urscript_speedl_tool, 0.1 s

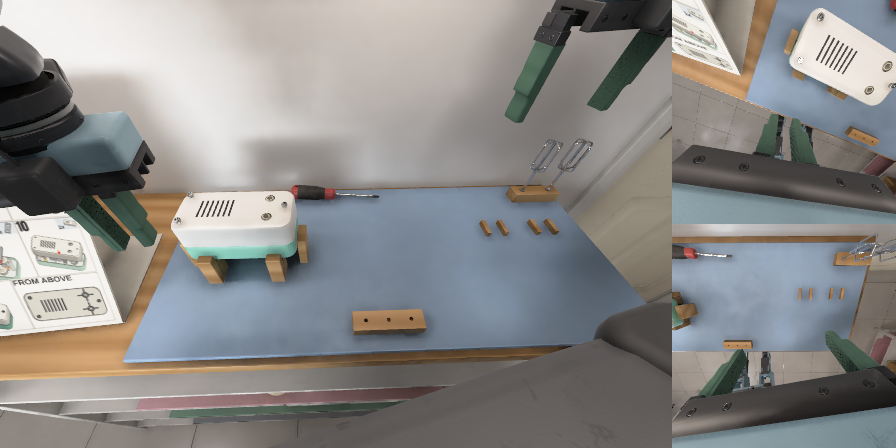R 260 129 303, 0 100 -1, 97 0 26, 110. L -222 217 179, 0 100 0, 97 0 22, 18. Base. Head -15 48. Camera 426, 0 74 67, 100 0 0

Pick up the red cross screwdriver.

speedl(in_tool([0.079, -0.085, 0.060, 0.00, 0.00, 0.70]), a=5) # right
rq_move(93) # right
speedl(in_tool([0.000, 0.000, 0.000, 0.00, 0.00, 0.00]), a=5) # left
rq_move(214) # left
set_base([0.000, 0.000, 0.00])
set_head([0.00, 0.00])
